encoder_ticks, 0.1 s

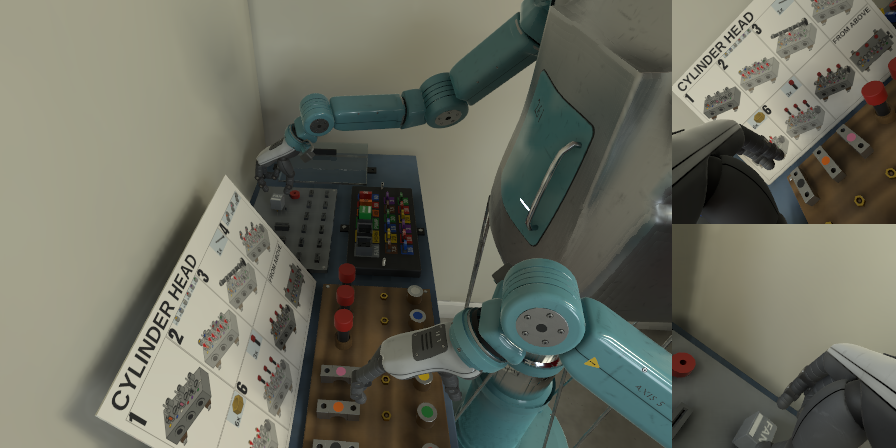R joints 34 21 -27 72 13 -60 29, 587 -266 67, 0 0 -100, 99 -14 0, 22, tips 15 21 124, 15 74 126, 6 43 74. L joints -20 28 1 144 15 -82 22, 306 274 147, -3 0 -100, -100 0 3, 96, tips 15 12 123, 21 -106 124, 4 -106 125. Torso joints 416. Base. Camera 374 547 647, 6 -76 -64, -100 -8 0
2437,2283,1741,2865,2196,1367,2380,22,15,21,124,15,74,126,6,43,74,1819,2369,2063,3685,2224,1110,2297,96,15,12,123,21,-106,124,4,-106,125,416,0,0,2048

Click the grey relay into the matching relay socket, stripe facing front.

2436,2279,1739,2854,2193,1377,2380,23,15,21,124,15,74,126,6,43,74,1819,2369,2063,3685,2224,1110,2297,96,15,12,123,21,-106,124,4,-106,125,416,0,0,2048
